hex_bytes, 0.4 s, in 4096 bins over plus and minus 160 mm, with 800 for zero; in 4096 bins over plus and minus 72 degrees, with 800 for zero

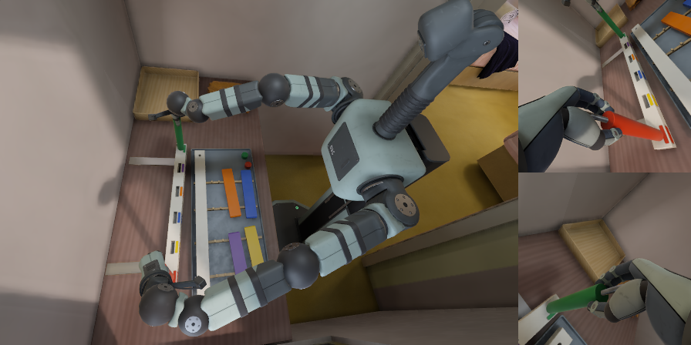R -175 721 636, 0 100 0, -26 0 96, 21, tips 11 21 104, 20 55 106, 4 54 105, -9 36 47. L -128 721 110, -1 100 0, 51 1 -86, 21, tips 12 -22 104, 20 -55 106, 5 -55 105, -8 -36 47. Base. Camera 1727, 16 84 51, 98 -19 0

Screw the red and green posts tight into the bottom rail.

80580B80B7F97FE7DDBEC7D76F285581388F8267F688382A8008008007FC7F57FF8077FF7EABE47E890784B81776882880078282B800800800800800800
